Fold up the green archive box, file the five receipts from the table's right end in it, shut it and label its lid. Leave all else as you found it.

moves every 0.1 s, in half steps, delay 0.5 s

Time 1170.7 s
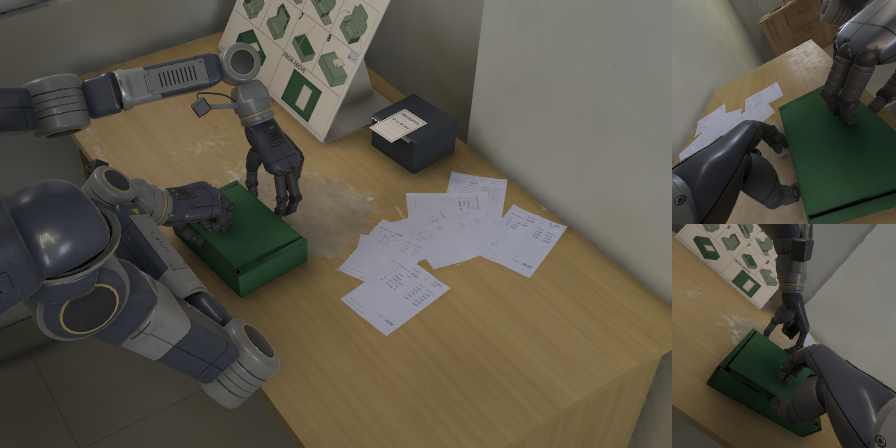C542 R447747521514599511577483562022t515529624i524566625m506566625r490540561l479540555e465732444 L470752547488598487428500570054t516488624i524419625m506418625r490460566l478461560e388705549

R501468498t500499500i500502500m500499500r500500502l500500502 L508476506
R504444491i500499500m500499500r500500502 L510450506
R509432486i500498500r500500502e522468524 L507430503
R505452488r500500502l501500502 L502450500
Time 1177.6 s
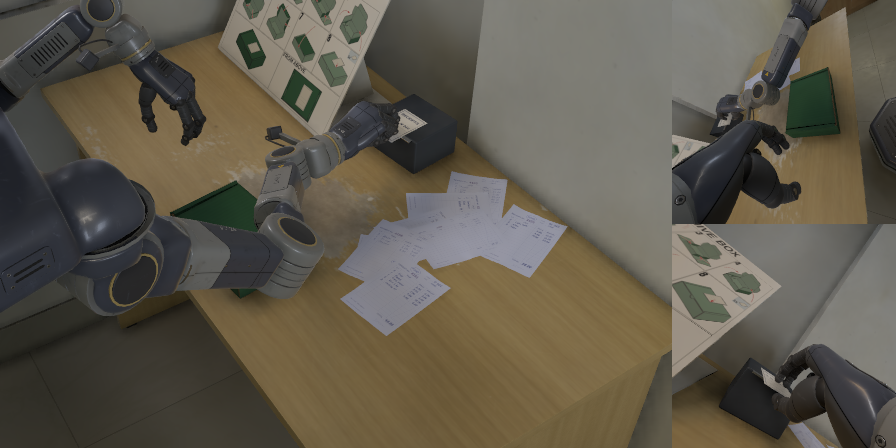C542 R522743585561561551547421539011t515535623i523560625m506561625r490540565l478539559e480713472 L428729566494600503406493535050t515486624i524421625m506421625r490460566l479461560e347717560

Rt500501500i500501500m500499499
Rt501507498i500497499m500496498r500501498l500500498
Rt500504500i500496500m500495500r500500501l501500500
Rt499502501i500497501m500497501r500500501
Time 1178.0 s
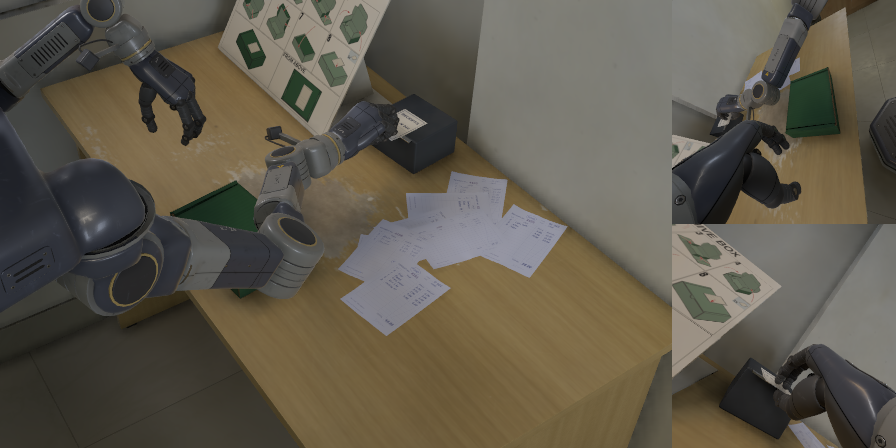C542 R522743585561561551547421539008t515536623i523559624m506559625r490540565l479539559e480713472 L428729566494600503406493535050t515486624i524421625m506421625r490460566l479461560e347717560

Rt499495501i500497501m500502501l500500501
Ri500495500m500503500
Rt500502500i500499500m500499500
Rt501509498i499498499m500495499r500500499l500500499
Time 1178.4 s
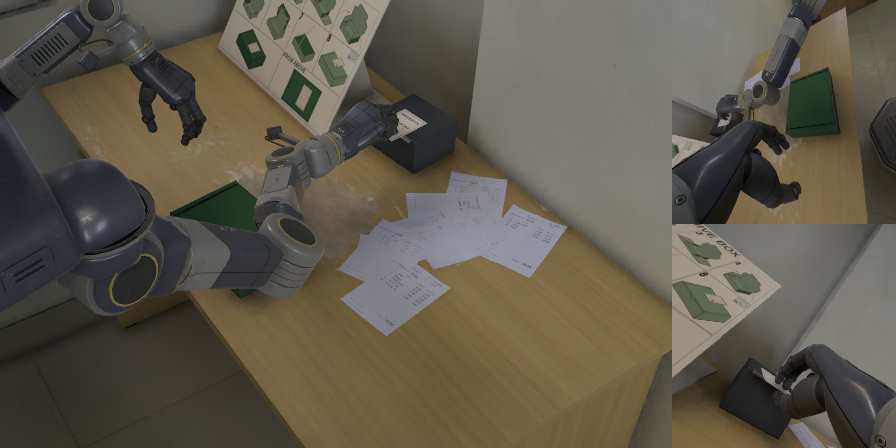C542 R522743585561561551547421539003t516539623i523558624m506557624r490541565l478539559e480713472 L428729566494600503406493535050t515486624i524421625m506421625r490460566l479461560e347717560

Rt502516496i499496498m500492498r500500497l501500497
Rt502516495i499493497m499493497
Rt502511496i499492497m499492496r500500497
Ri498491496m499491495r500500497l501500498
